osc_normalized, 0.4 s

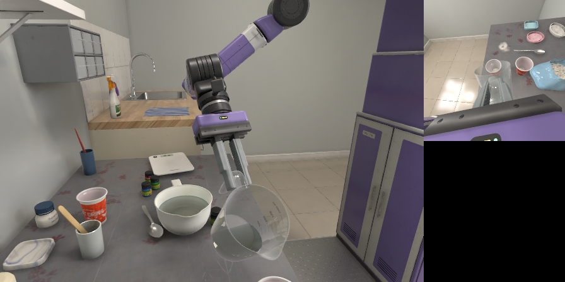R 584 493 229, -18 62 -76, 96 27 -1, 22. Camera 686 922 457, -11 -94 -31, -99 12 -1

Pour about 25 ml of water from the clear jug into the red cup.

[-0.024, 0.114, -0.037, -0.258, -0.074, 0.002, 1.00]
